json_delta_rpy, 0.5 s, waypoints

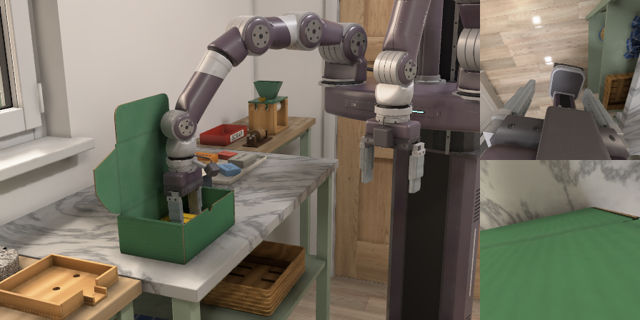R 568 -273 24, -2 3 -100, -95 -30 1, 71. L 389 141 154, 0 0 -100, 0 -100 0, 94. Base. Camera 1400 679 503, -70 -66 -26, -68 73 -2

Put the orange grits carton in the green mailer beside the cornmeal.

{"right": {"position": {"x": -32.0, "y": -0.5, "z": 94.6}, "rotation": {"roll": 0.0, "pitch": -0.1, "yaw": 0.0}, "grip": 0.80}, "left": {"rotation": {"roll": 0.0, "pitch": -0.1, "yaw": 0.0}}, "base": {"forward": 0.0, "left": -0.1, "turn_left": 0.0}}
